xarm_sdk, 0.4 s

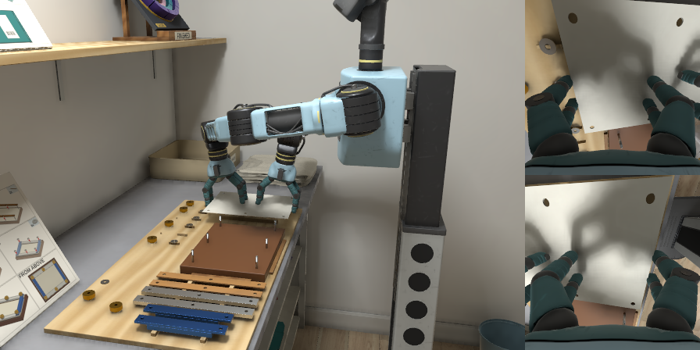R 312 -66 885, 18 0 -98, -98 -1 -18, 97, tips 19 -54 131, 19 59 130, -19 59 130, -19 -54 131. L 470 -60 885, -17 0 -99, -99 0 17, 97, tips 19 54 131, 19 -59 130, -19 -59 130, -19 55 131. Base. Camera 41 1343 1403, 21 -93 -29, -98 -22 0
right.set_servo_cartesian([311.9, -65.6, 884.7, -169.9, 0.1, -89.7])
right.set_gripper_position(735)
right.move_thumb(18.6, -54.2, 131.3)
right.move_index(18.6, 58.6, 130.0)
right.move_middle(-18.6, 58.7, 130.0)
right.move_ring(-18.6, -54.0, 131.1)
left.set_servo_cartesian([469.7, -59.8, 885.3, 170.3, -0.1, -89.8])
left.set_gripper_position(737)
left.move_thumb(18.6, 54.2, 131.2)
left.move_index(18.6, -58.8, 130.0)
left.move_middle(-18.6, -58.8, 130.4)
left.move_ring(-18.6, 54.7, 131.0)
base.move(0.0, 0.0, 0.0)

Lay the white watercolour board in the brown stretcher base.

right.set_servo_cartesian([309.0, -49.1, 924.8, -169.7, 0.4, -79.9])
right.set_gripper_position(622)
right.move_thumb(18.6, -54.7, 131.4)
right.move_index(18.6, 48.3, 132.3)
right.move_middle(-18.6, 48.4, 132.3)
right.move_ring(-18.6, -54.4, 131.0)
left.set_servo_cartesian([459.9, -17.7, 925.4, 169.7, -0.2, -80.0])
left.set_gripper_position(623)
left.move_thumb(18.6, 54.4, 131.2)
left.move_index(18.6, -48.6, 132.0)
left.move_middle(-18.6, -48.4, 132.5)
left.move_ring(-18.6, 54.7, 131.5)
base.move(-0.1, 0.1, 0.0)
